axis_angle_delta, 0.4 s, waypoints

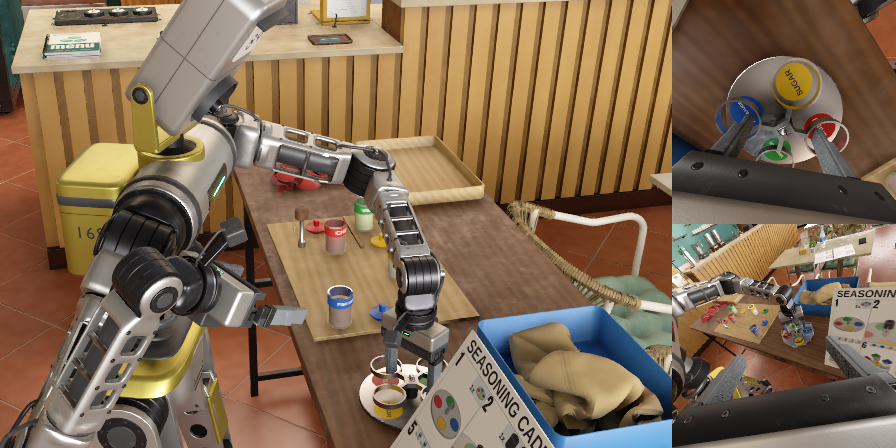R 234 -266 370, 47 74 -48, 80 -59 -11, 110. L 437 6 45, 0 0 -100, -78 62 0, 80. Base. Camera 416 -1182 949, -9 89 -46, 99 11 2

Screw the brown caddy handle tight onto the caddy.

right position: 0.0 0.0 0.0
left position: 0.0 0.0 0.5; rotation: 0.84 0.45 0.31 0.1
base: 0.0 0.0 0.0
